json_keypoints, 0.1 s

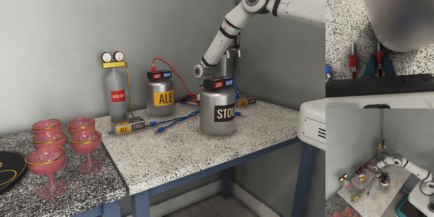R 559 175 15, -49 -1 -87, -2 100 0, 17. Camera -240 733 375, 89 -34 -31, -37 -93 -4
{"arm": {"points": [617.2, 176.3, 120.2, 559.3, 156.7, 15.3, 558.5, 193.4, 15.3]}}

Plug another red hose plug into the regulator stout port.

{"arm": {"points": [616.5, 176.4, 116.8, 558.2, 164.9, 12.1, 557.7, 185.2, 12.0]}}
